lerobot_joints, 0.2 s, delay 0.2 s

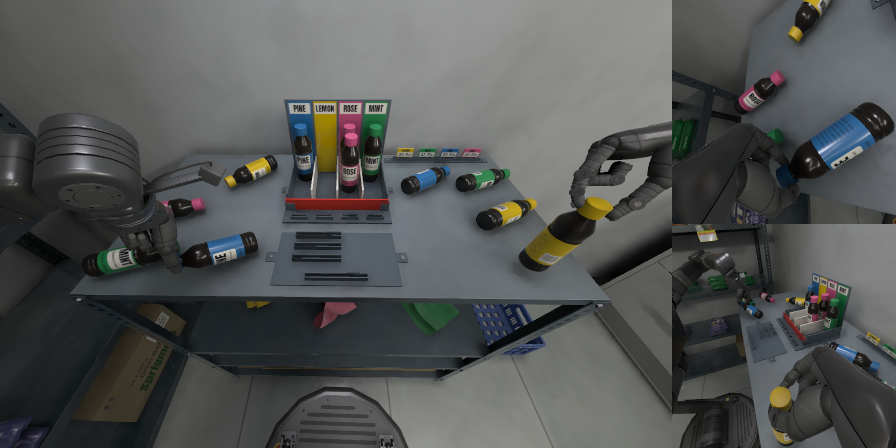R joints 118 75 -92 81 146 -100 -19, 382 -358 1077, -52 37 -77, 59 81 0, 13, tips 15 28 124, 15 66 125, 7 45 62, -10 42 56, -22 42 51. L joints 130 65 -106 133 88 -105 96, 350 292 960, -30 2 -95, -78 -58 23, 13, tips 16 -28 124, 15 -66 125, 6 -45 63, -10 -42 56, -22 -42 51. Torso joints 209. Base. Head 2 40. Camera 140 1 1293, 67 2 -74, 3 -100 0
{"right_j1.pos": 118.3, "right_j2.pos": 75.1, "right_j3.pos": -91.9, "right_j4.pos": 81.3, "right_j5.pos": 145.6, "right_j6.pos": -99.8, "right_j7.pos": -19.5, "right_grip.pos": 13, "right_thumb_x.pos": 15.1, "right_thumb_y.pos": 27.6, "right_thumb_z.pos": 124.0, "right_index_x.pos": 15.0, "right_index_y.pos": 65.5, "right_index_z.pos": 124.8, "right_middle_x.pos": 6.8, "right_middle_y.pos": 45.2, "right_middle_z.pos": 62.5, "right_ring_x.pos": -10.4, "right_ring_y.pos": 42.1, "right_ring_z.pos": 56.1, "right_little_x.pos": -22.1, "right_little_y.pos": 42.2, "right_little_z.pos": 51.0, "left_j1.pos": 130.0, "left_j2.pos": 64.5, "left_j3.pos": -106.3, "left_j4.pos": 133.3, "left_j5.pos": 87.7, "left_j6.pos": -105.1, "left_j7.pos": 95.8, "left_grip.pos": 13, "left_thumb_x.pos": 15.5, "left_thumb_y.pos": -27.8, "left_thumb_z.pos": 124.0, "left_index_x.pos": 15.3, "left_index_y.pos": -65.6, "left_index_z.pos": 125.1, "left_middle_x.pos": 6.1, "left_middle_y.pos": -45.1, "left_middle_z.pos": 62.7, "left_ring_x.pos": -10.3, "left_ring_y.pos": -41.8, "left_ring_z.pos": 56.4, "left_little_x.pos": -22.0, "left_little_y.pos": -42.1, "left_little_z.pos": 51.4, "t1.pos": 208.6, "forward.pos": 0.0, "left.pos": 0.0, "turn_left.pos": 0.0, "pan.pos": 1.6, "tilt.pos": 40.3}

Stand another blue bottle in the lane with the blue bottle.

{"right_j1.pos": 126.9, "right_j2.pos": 75.6, "right_j3.pos": -94.8, "right_j4.pos": 96.2, "right_j5.pos": 140.1, "right_j6.pos": -79.5, "right_j7.pos": 3.6, "right_grip.pos": 0, "right_thumb_x.pos": 16.9, "right_thumb_y.pos": 43.8, "right_thumb_z.pos": 119.7, "right_index_x.pos": 17.4, "right_index_y.pos": 51.4, "right_index_z.pos": 120.4, "right_middle_x.pos": 6.8, "right_middle_y.pos": 45.2, "right_middle_z.pos": 62.4, "right_ring_x.pos": -10.7, "right_ring_y.pos": 42.3, "right_ring_z.pos": 55.9, "right_little_x.pos": -21.5, "right_little_y.pos": 41.5, "right_little_z.pos": 51.4, "left_j1.pos": 142.1, "left_j2.pos": 58.0, "left_j3.pos": -104.6, "left_j4.pos": 134.6, "left_j5.pos": 89.2, "left_j6.pos": -106.3, "left_j7.pos": 104.2, "left_grip.pos": 0, "left_thumb_x.pos": 16.3, "left_thumb_y.pos": -42.5, "left_thumb_z.pos": 119.6, "left_index_x.pos": 17.7, "left_index_y.pos": -50.1, "left_index_z.pos": 120.4, "left_middle_x.pos": 6.1, "left_middle_y.pos": -45.3, "left_middle_z.pos": 62.8, "left_ring_x.pos": -10.2, "left_ring_y.pos": -43.6, "left_ring_z.pos": 55.6, "left_little_x.pos": -21.6, "left_little_y.pos": -42.1, "left_little_z.pos": 51.3, "t1.pos": 207.2, "forward.pos": 0.0, "left.pos": 0.0, "turn_left.pos": 0.0, "pan.pos": 1.6, "tilt.pos": 40.2}
